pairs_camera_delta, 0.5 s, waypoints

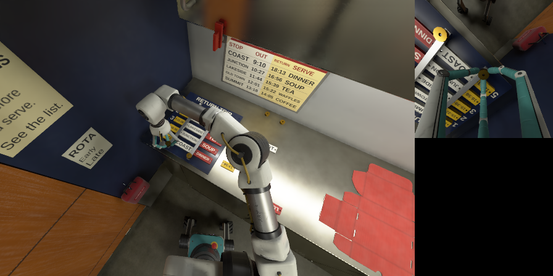R -197 27 850, 0 45 89, -96 -24 12, 23, tips 0 -19 198, 15 9 199, -16 8 199. Base. Camera 820, 0 -45 -89

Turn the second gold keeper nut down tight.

position x=+0 y=+0 z=+0 rotation rx=+0.1 ry=-30.2 rz=-60.1 grip=+6 thumb thumb_x=+0 thumb_y=-2 thumb_z=+0 index index_x=+2 index_y=+1 index_z=+0 middle middle_x=-3 middle_y=+2 middle_z=+0
